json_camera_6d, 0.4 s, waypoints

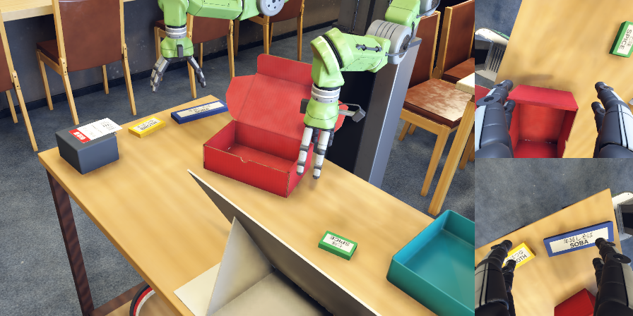R -180 -226 1339, -4 83 56, 94 -15 29, 126, tips 19 -74 146, 18 74 147, -18 75 147, -18 -74 147. L 184 -8 1037, -3 83 56, -36 51 -78, 126, tips 19 73 147, 18 -73 147, -18 -74 147, -18 74 147. Base. Camera 672, 4 -83 -56
{"right": {"position": [-0.180, -0.226, 1.339], "rotation": [-0.328, -0.539, 0.776, 0.944, -0.154, 0.292], "gripper": 0.126, "thumb": [0.019, -0.074, 0.146], "index": [0.018, 0.074, 0.147], "middle": [-0.018, 0.075, 0.147], "ring": [-0.018, -0.074, 0.147]}, "left": {"position": [0.184, -0.008, 1.037], "rotation": [0.934, 0.224, -0.278, -0.356, 0.512, -0.782], "gripper": 0.126, "thumb": [0.019, 0.073, 0.147], "index": [0.018, -0.073, 0.147], "middle": [-0.018, -0.074, 0.147], "ring": [-0.018, 0.074, 0.147]}, "base": [0.000, 0.000, 0.000]}

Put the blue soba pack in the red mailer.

{"right": {"position": [-0.169, -0.229, 1.339], "rotation": [-0.576, -0.475, 0.665, 0.817, -0.297, 0.495], "gripper": 0.111, "thumb": [0.019, -0.061, 0.147], "index": [0.018, 0.063, 0.146], "middle": [-0.018, 0.063, 0.147], "ring": [-0.018, -0.063, 0.147]}, "left": {"position": [0.184, -0.008, 1.037], "rotation": [0.934, 0.224, -0.278, -0.356, 0.511, -0.782], "gripper": 0.126, "thumb": [0.018, 0.074, 0.147], "index": [0.018, -0.074, 0.147], "middle": [-0.018, -0.074, 0.147], "ring": [-0.018, 0.074, 0.146]}, "base": [0.000, 0.000, 0.000]}
